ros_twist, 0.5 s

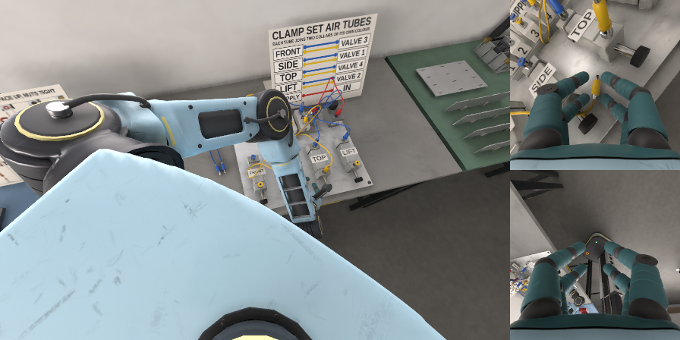R 444 -546 354, -8 12 -99, -83 -56 0, 25, tips 19 -20 131, 19 21 131, -19 20 131, -19 -21 131. L 391 12 41, 72 23 -65, -2 -93 -36, 16, tips 19 16 132, 19 -16 131, -19 -16 131, -19 16 131. Base. Head 35 67. Camera 101 31 715, 32 23 -92, 58 -81 0

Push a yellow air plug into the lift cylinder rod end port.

right_twist: {linear: {x: 0.000, y: 0.000, z: 0.000}, angular: {x: 0.00, y: 0.00, z: 0.00}}
right_gripper: {position: 0.025}
right_thumb: {thumb_x: 0.000, thumb_y: 0.000, thumb_z: 0.000}
right_index: {index_x: 0.000, index_y: 0.000, index_z: 0.000}
right_middle: {middle_x: 0.000, middle_y: 0.000, middle_z: 0.000}
right_ring: {ring_x: 0.000, ring_y: 0.000, ring_z: 0.000}
left_twist: {linear: {x: 0.000, y: 0.000, z: 0.000}, angular: {x: 0.00, y: 0.00, z: 0.00}}
left_gripper: {position: 0.000}
left_thumb: {thumb_x: 0.000, thumb_y: -0.014, thumb_z: 0.000}
left_index: {index_x: 0.000, index_y: 0.010, index_z: 0.000}
left_middle: {middle_x: 0.000, middle_y: 0.010, middle_z: 0.000}
left_ring: {ring_x: 0.000, ring_y: -0.010, ring_z: 0.000}
cmd_vel: {linear: {x: 0.000, y: 0.000}, angular: {z: 0.000}}
head: {pan: 0.00, tilt: 0.00}
